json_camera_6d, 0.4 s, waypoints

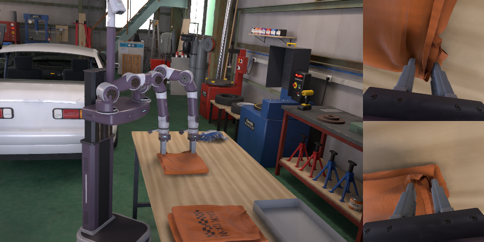R -122 201 2217, -3 99 11, -24 -11 97, 32. L 74 203 2262, -3 99 10, -24 -10 96, 32. Base. Camera 1654, 7 -96 -27
{"right": {"position": [-0.122, 0.201, 2.217], "rotation": [-0.971, -0.005, -0.238, -0.236, -0.112, 0.965], "gripper": 0.032}, "left": {"position": [0.074, 0.203, 2.262], "rotation": [-0.970, -0.003, -0.245, -0.243, -0.101, 0.965], "gripper": 0.032}, "base": [0.000, 0.000, 0.000]}

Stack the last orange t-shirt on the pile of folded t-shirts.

{"right": {"position": [-0.123, 0.200, 2.222], "rotation": [-0.972, 0.001, -0.236, -0.235, -0.106, 0.966], "gripper": 0.032}, "left": {"position": [0.072, 0.201, 2.266], "rotation": [-0.970, -0.003, -0.245, -0.244, -0.096, 0.965], "gripper": 0.032}, "base": [-0.028, 0.036, 0.000]}
